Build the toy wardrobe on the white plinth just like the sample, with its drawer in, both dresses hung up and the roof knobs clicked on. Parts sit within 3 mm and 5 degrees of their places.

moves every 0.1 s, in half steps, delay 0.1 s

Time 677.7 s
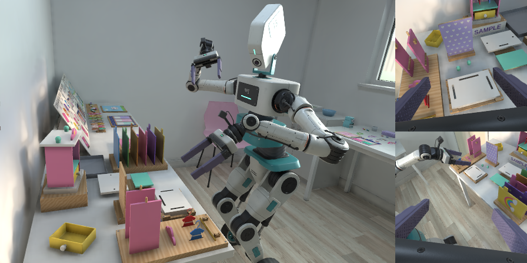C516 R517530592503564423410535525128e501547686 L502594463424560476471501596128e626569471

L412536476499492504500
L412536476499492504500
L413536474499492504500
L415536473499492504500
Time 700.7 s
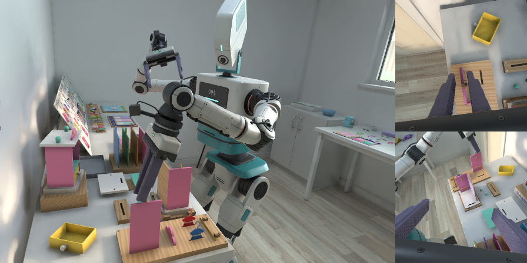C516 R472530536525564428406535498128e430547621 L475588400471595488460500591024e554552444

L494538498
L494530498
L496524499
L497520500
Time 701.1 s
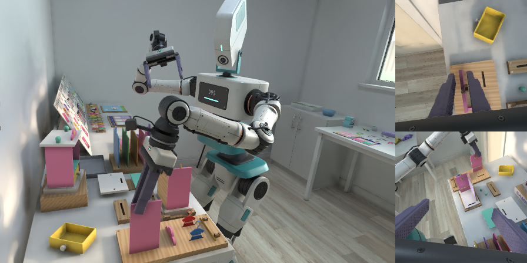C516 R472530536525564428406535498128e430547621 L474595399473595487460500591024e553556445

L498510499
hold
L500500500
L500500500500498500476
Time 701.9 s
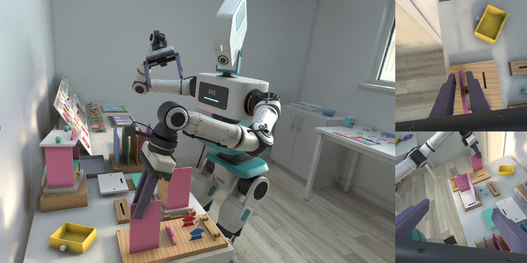C516 R472530536525564428406535498128e430547621 L474599399473595487459500591011e553557445

hold
L500500500
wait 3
L500486500
L500470500
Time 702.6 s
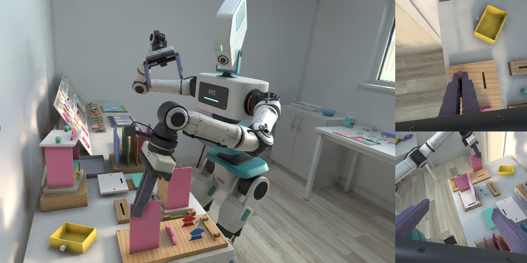C516 R472530536525564428406535498128e430547621 L474599399473595487459500591005e553557445

L496460502499502502500
L486462507499506502500
L466472521499516504500
L446482538498524509500
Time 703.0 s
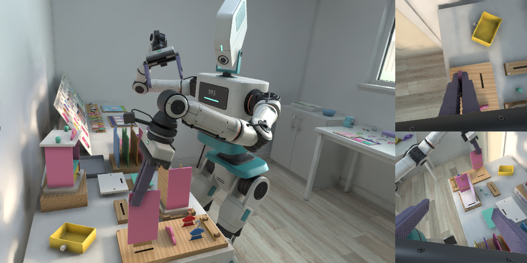C516 R472530536525564428406535498128e430547621 L471591400471595488462500593005e552553445

L434486560496534510500
L431484578497540513500
L434486591499544513500
L442488596501548511500
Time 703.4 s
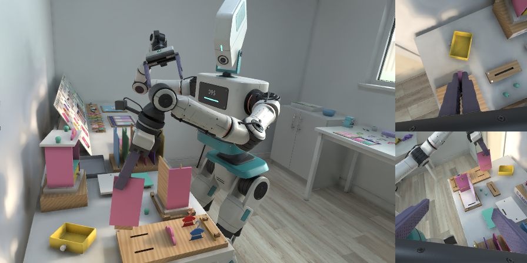C516 R472530536525564428406535498128e430547621 L459588412462592493484501599005e547553447

L450488600502552510500e473514516
L457488603502554510500
L464490607502558507500
L473490607502560504500
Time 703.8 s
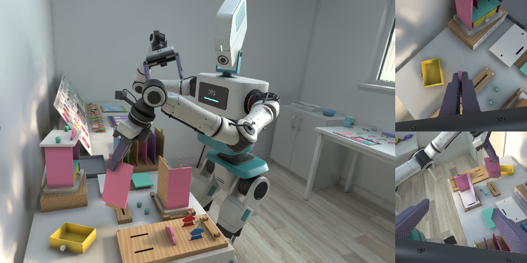C516 R472530536525564428406535498128e430547621 L447585437456589513528500596005e542556450

L483492602502562501500
L492494597502562501500
L503494591501562498500
L513498586500562497500
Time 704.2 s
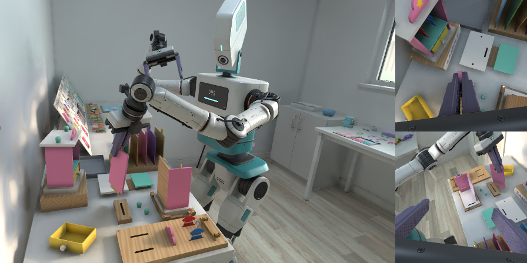C516 R472530536525564428406535498128e430547621 L443584457463588530564501576005e534555455

L521498579498562499500
L530500575497562497500
L540502567496562499500e489482506
L546504557496562499500e501470496
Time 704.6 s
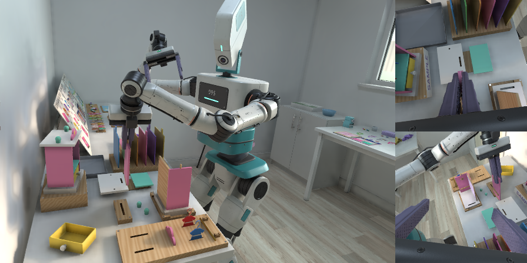C516 R472530536525564428406535498128e430547621 L449583477485589543595500533005e528552460

L555504543496562499500e504470493
L562506536496562499500e511468488
L565508525494562500500e515466483
Re500500497 L566508516494562500500e518466486
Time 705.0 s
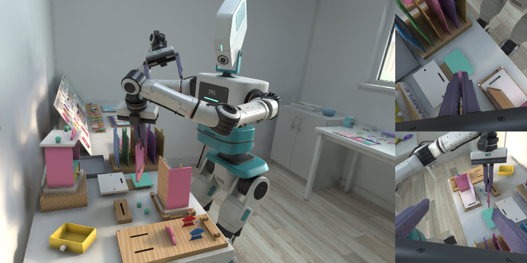C516 R472530536525564428406535498128e430547622 L459585486503591542600501491005e529546458

L566508510494560500500e518462486
L565508504493560502500e524456484
L565510499495562503500e526454486
L563510494495562503500e530452487
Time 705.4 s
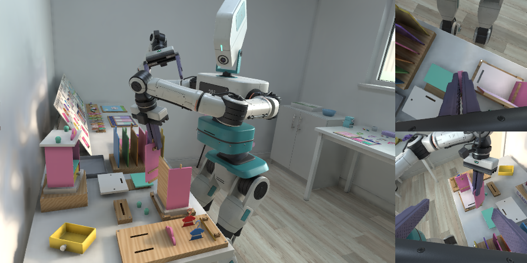C516 R472530536525564428406535498128e430547621 L474587488519593531585500447005e534538454

L559508490496560505500e526462488
L553506491496554505500e527480487
L542506492496542505500e522484490
L529504494497530503500e514478496
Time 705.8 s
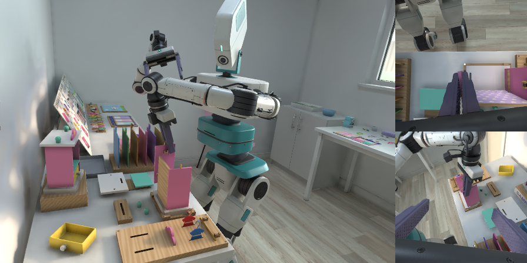C516 R472530536525564428406535498128e430547621 L488589486527595516550500413005e540530451

L514502499500516500500e506486500
L503500500
hold
hold
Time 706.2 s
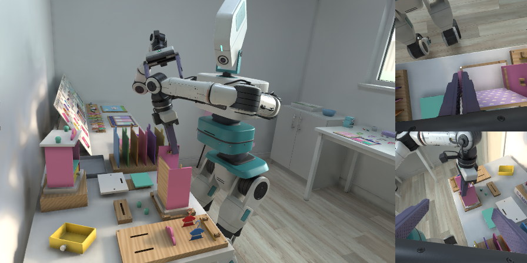C516 R472530536525564428406535498128e430547621 L491589486528595513541500409005e542527450

hold
hold
hold
L502500501
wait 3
L502504489499500502500
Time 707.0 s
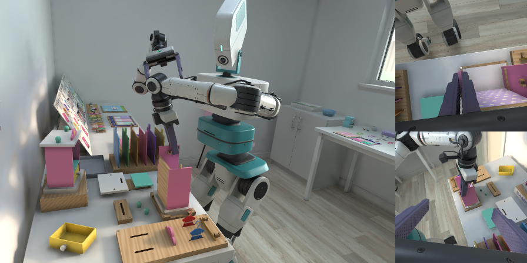C516 R472530536525564428406535498128e430547621 L491589486528595513541500409005e542527450

L503508479
L503510479
L503512487
L501514496
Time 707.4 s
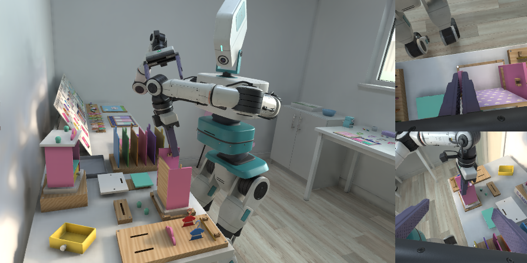C516 R472530536525564428406535498128e430547621 L492591483527595512541500409005e544528449

L500516500
L500516500
L500516500
L498514499
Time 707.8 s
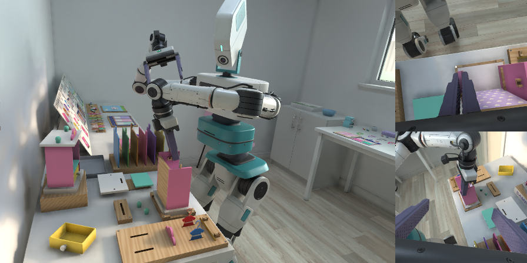C516 R472530536525564428406535498128e430547621 L492594482528595512541500409005e544530449

L498512499
hold
L499502502
hold
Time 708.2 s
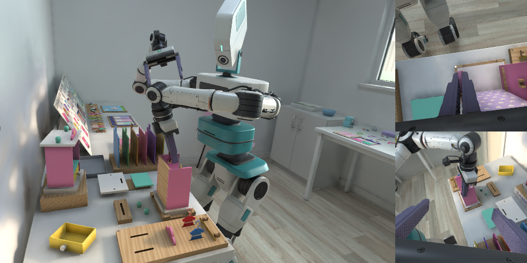C516 R472530536525564428406535498128e430547621 L492596482528595512541500409005e544531449

hold
L500502500500500500519
hold
hold
hold
